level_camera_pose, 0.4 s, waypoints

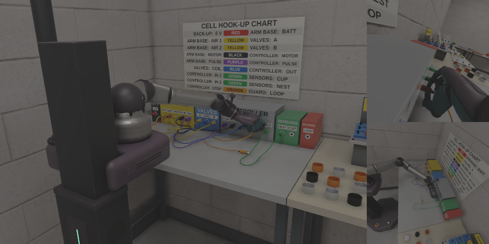R 329 460 1302, 44 88 18, 80 -29 -53, 2, tips 16 34 106, 18 58 109, 7 45 62, -10 44 56, -22 42 51. Base. Camera 509, -1 29 96, 100 4 0
R582615575544588518580471447002t500500500i500500500m500500500r500500500l500500500 B500500500

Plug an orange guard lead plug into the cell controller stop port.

R580608571544589516576473440012t500491500i499510499m500499505r500499502l500500502
